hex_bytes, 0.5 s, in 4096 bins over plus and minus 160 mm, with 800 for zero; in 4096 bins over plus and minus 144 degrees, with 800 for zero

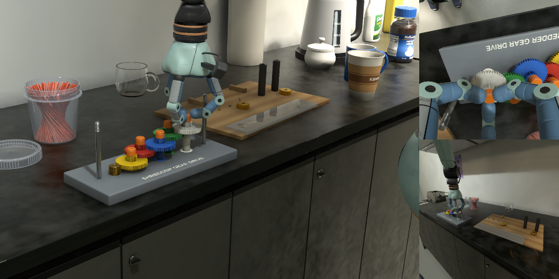R -30 371 1112, -2 100 0, -99 -2 -11, 11, tips 0 -13 126, 10 8 130, -13 6 130. Base. Camera 447, 1 34 94, 100 -3 0

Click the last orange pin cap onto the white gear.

8007FE6F8800800800FFF80080080080080080080A7F87F3800800800
